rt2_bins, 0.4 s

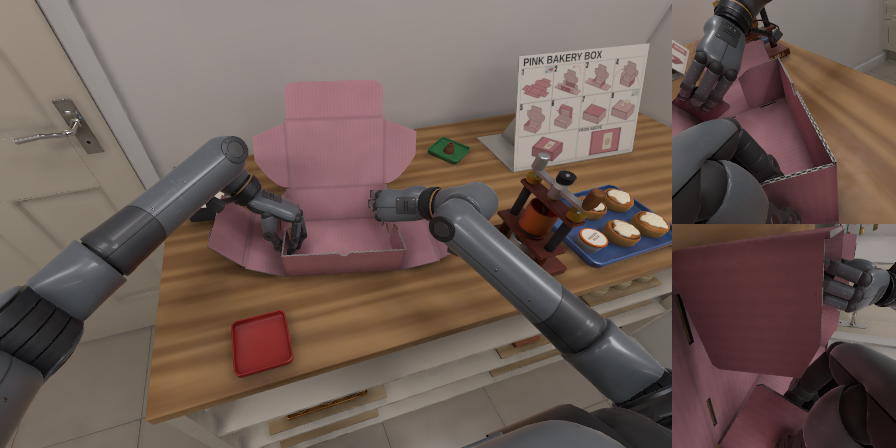R 589 -277 921, 79 -15 -60, 20 98 1, 0, tips 8 39 122, 24 53 124, 6 52 125, -13 53 122. L 542 -41 902, -31 2 -95, 11 99 -1, 0, tips 16 -38 123, 24 -49 124, 6 -53 125, -13 -56 123. Base. Head -17 47. Camera 120 -20 1420, 65 -20 -73, -29 -96 0

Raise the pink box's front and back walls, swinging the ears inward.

0 125 127 131 125 117 123 255 128 128 128 128 128 128 128 128 128 128 128 128 128 128 128 128 129 121 255 128 128 128 128 128 128 128 128 128 128 128 128 128 128 128 128 128
